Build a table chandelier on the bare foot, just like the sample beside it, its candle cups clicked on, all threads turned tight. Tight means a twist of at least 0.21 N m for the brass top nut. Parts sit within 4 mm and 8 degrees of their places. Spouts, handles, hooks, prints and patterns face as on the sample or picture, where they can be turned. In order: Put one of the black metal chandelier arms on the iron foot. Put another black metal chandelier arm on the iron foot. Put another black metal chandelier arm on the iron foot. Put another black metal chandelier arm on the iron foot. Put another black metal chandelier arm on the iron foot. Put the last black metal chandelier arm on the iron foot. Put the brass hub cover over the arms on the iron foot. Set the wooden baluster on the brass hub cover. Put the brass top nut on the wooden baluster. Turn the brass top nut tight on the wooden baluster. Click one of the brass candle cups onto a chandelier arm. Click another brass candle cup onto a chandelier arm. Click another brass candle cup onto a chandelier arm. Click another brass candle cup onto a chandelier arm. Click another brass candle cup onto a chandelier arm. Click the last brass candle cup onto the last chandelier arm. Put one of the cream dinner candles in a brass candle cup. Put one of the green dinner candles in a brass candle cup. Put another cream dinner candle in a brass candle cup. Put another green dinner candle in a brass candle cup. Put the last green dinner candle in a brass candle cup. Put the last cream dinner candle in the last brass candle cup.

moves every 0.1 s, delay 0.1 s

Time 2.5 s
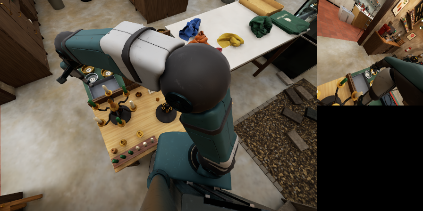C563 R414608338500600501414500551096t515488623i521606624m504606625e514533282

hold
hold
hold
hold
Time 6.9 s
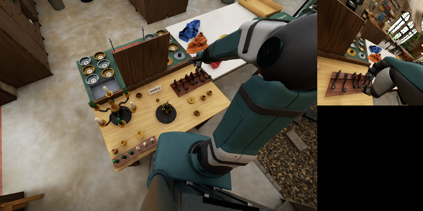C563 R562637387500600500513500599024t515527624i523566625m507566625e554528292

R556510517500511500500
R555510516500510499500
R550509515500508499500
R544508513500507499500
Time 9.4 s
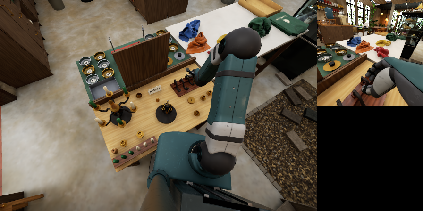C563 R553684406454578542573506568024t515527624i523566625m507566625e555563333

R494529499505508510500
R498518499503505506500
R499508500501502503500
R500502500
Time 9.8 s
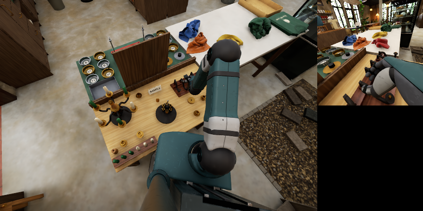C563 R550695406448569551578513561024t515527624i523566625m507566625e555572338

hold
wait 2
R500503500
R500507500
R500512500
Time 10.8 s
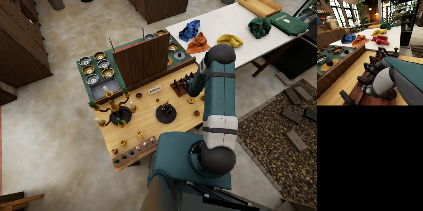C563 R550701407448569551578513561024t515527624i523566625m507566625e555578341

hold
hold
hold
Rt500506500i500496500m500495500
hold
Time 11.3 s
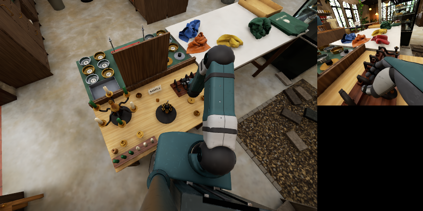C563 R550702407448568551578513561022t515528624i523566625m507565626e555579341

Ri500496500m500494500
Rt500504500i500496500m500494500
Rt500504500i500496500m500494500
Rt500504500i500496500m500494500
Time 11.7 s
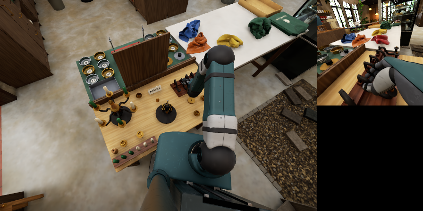C563 R550702407448568551578513561010t515534625i523560625m507558626e555579341

Rt500499500i500496500m500500499
Rt500502499i500499500m500498499
Rt501510497i500498499m499494497
Rt502518494i499495498m499491496
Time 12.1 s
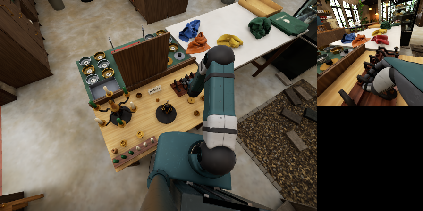C563 R550702407448568551578513561009t515533625i524558625m507557626e555579341

Rt502522492i499492497m499489495
hold
Rt502519493
Ri498492497
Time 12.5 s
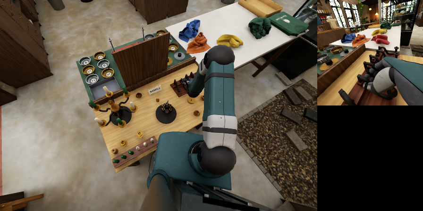C563 R550702407448568551578513561006t515536624i524558625m507556626e555579341

hold
hold
R500495500
R500489499
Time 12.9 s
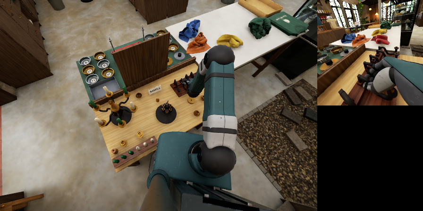C564 R550701407448568551578513561006t515536624i523558625m507556626e555578341

R500482499
R500474500
R500465500
R500458499
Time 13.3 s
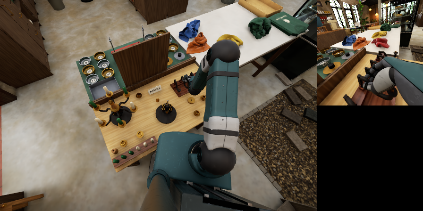C564 R550690406448568552578513561006t515536624i523558625m507556626e555568336

R499453497
R499450497
R499450496
R499451494
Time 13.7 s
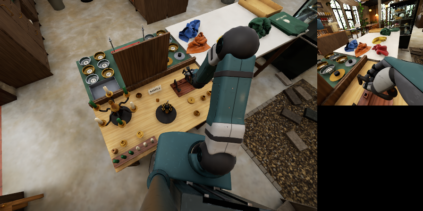C563 R550669405448568552578513561006t515536624i523558625m507556626e554550324

R499450492
R499450490
R499452486
R499454484
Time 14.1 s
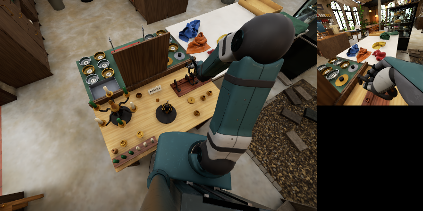C563 R550647400449569552578513561006t515536624i523558625m507556626e552535306

R499461482
R499469481500500501500
R499480485
R499489490500500500500
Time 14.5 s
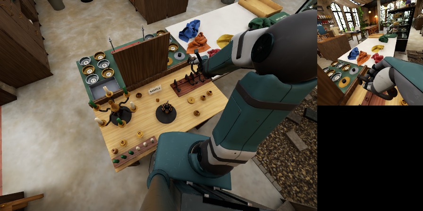C563 R550633393449568552579513560006t515536624i523558625m507556626e551528291

R500495496
hold
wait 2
B500500503
B500500508
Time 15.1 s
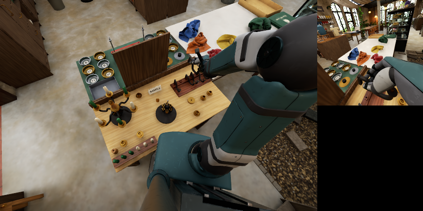C563 R550632391449568552579513561006t515536624i523558625m507556626e551527289

B500500515
B500500522
R499500500 B500500527
B500500533
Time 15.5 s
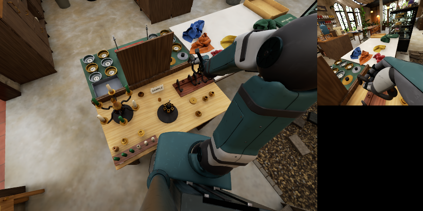C563 R550632391449568552579513561006t515536624i523558625m507556626e551527289

B500500538
B500500543
B500500548
R499500500 B500500553
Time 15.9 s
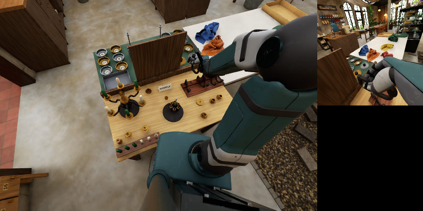C563 R550632392449568552578513561006t515536624i523558625m507556626e550527289

Rt501519493i499491497 B500500558
B500500562
B500500566
B500500570
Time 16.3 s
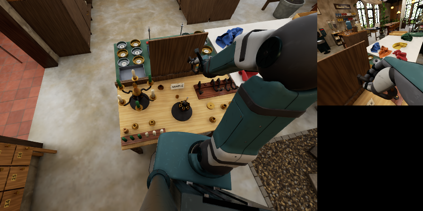C563 R550632392449568552578513561006t515536624i524558625m507556626e551527289

B500500574
B500500576
B500500578
B500500580
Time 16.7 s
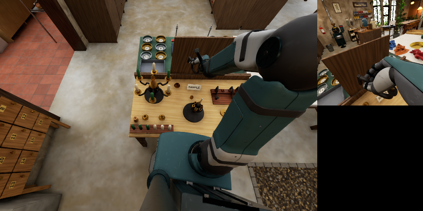C563 R550632392449568552578513561006t514536624i524558625m507556626e550527289

B500500582
B500500583
B500500584
B500500584
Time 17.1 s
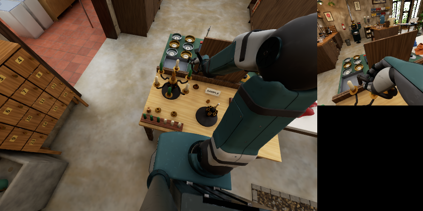C563 R550632392449568552578513561006t514536624i524558625m507556626e551527289

B500500584
B500500584
B500500584
B500500582
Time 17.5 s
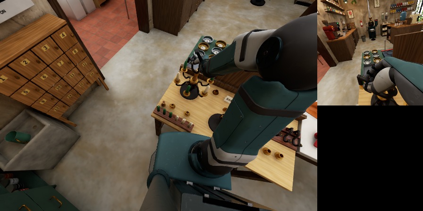C563 R550632392449568552578513561006t514536624i524558625m507556626e550527289

B500500579
B500500577
B500500574
B500500571
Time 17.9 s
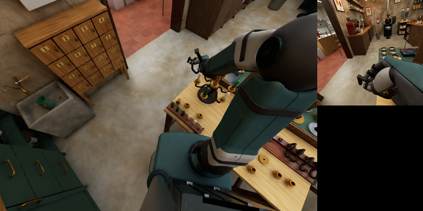C563 R550632392449568552578513561006t514536624i524558625m507556626e550527289

B500500568
B500500564
B500500560
B500500556
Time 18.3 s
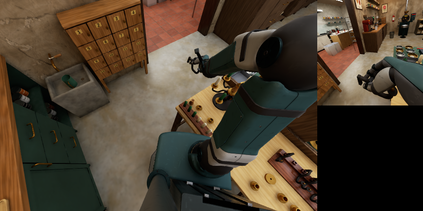C563 R550632392449568552578513561006t514536624i524558625m507556626e550527289

B500500551
B500500546
B500500540
B500500534
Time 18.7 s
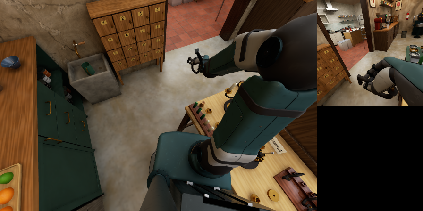C563 R550632392449568552578513561006t514536624i524558625m507556626e551527289

B500500529
R501500500 B500500523
Rt503519494 B500500517
R501499500 B500500511
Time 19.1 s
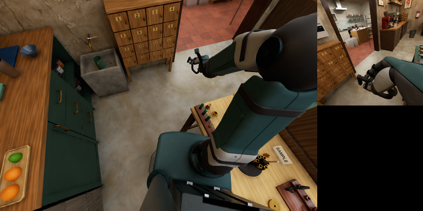C563 R550632392449568552578513561006t514536624i524558625m507556626e551527289

B500500506
B498500498
B494500488
R500500499 B488500476
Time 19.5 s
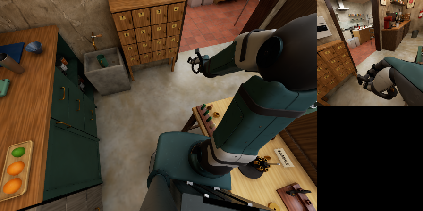C564 R550632391449568552578513561006t515536625i524558625m507557626e551527288

R501500498 B483501466
B478501456
R501499500 B473501448
B469502440
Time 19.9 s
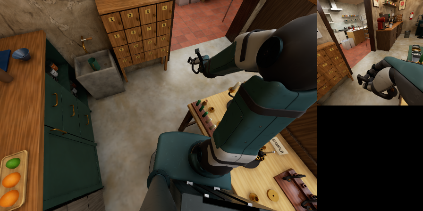C564 R550632391449568552579513561006t515536625i524558625m507557626e552527287

B466502433
R501500499 B463502429
B462503426
B461503422
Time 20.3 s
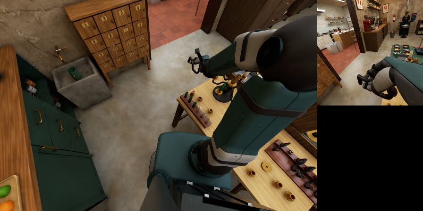C564 R550632391449568552579513561006t515536625i524558625m507557626e552527287

B460503423
B460503425
B462503426
B464503430
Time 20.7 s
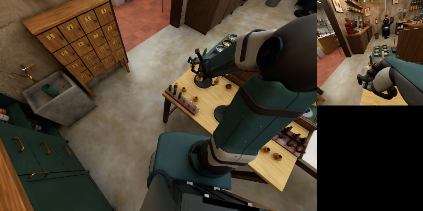C563 R550632392449568552579513561006t515536625i524558625m507557626e552527287

B467502436
B470502443
B474502450
B478501459
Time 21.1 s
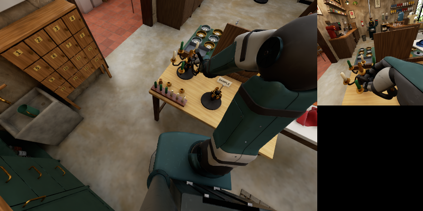C563 R550632392449568552579513561006t515536625i524558625m507557626e552527288

R500500501 B484501470
B489501478
B494501488
R500500500
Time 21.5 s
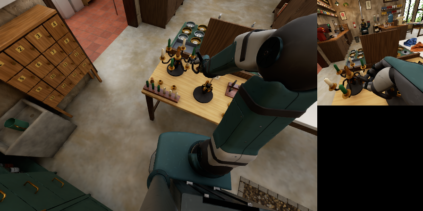C563 R550632392449568552579513561006t515536625i524558625m507557626e551527289

R499500500
hold
Ri498490496
hold
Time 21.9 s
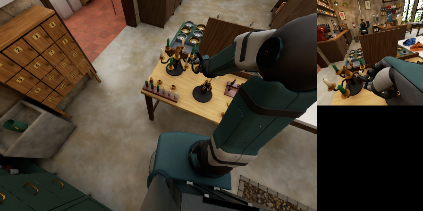C563 R550632391449568552578513561006t515536625i524558625m507557626e551527289

hold
hold
R504503498500501500500 B500500500
R509507495500502500500
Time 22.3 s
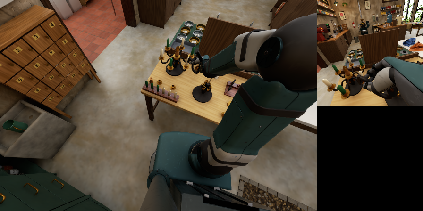C563 R550632391449568552579513561006t515536625i524557625m507556626e551527289

R516514492500504500500
R523520489500506501500
R530526486500508501500
R535530483500509501500
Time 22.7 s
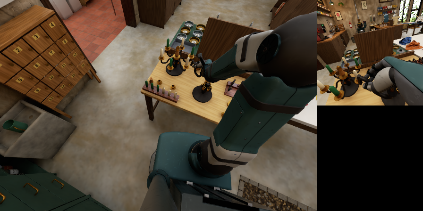C563 R558639388452568556583513555006t515536625i524557625m507556626e554529294

R537531482499510501500
R537531482499510501500
R537532482500510500500
R537532482500510500500
